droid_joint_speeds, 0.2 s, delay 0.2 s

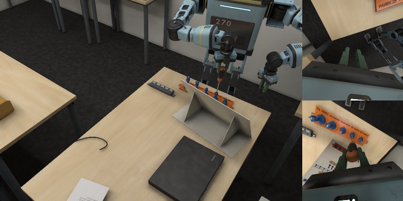R joints 92 10 -81 98 78 -98 61, 407 24 983, 0 1 -100, -42 91 1, 31. L joints 92 64 -105 128 -112 73 24, 327 277 865, 0 0 -100, -71 -71 1, 21. Torso joints 482. Base. Camera 1688 98 1898, -67 -27 -69, -37 93 0

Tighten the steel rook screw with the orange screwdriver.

[-0.12, 0.00, 0.13, 0.02, -0.10, -0.11, 2.19, 1.00, 0.00, 0.00, 0.00, 0.00, 0.00, 0.00, 0.00, 0.81, 0.000, 0.000, 0.000, 0.00]
